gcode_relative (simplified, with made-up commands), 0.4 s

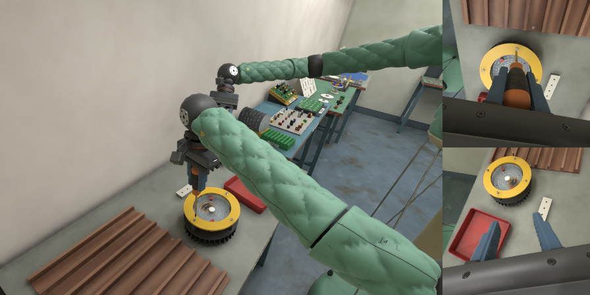R 834 -241 266, 8 70 -71, 99 -10 0, 50. L 883 72 233, -1 0 -100, 77 -63 -1, 27. Base. Camera 841 551 658, -2 -85 -53, -100 -3 9

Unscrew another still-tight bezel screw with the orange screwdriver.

T1 G91 G1 X-0.7 Y0.1 Z0.6
T2 G91 G1 X0.7 Y0.4 Z-0.7 A0.1 B0.1 C-44.3 S0.1
